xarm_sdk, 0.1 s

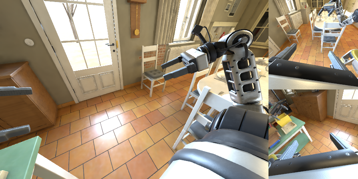R 302 -356 380, 62 60 -50, 67 -74 -6, 110. L 398 73 361, 3 -93 -36, -96 7 -27, 110. Base. Head -37 36. Camera 111 -53 529, 65 -49 -58, -60 -80 0
right.set_servo_cartesian([302.4, -355.8, 380.2, -173.3, -59.8, 36.2])
right.set_gripper_position(850)
left.set_servo_cartesian([398.1, 73.4, 361.4, -143.2, -63.4, -127.8])
left.set_gripper_position(850)
base.move(0.0, 0.0, 0.0)
head.move(-37.1, 35.7)

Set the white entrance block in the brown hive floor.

right.set_servo_cartesian([301.8, -355.8, 380.5, -173.4, -59.9, 36.3])
left.set_servo_cartesian([397.5, 73.4, 361.6, -143.1, -63.4, -127.9])
base.move(54.7, 0.0, 0.1)
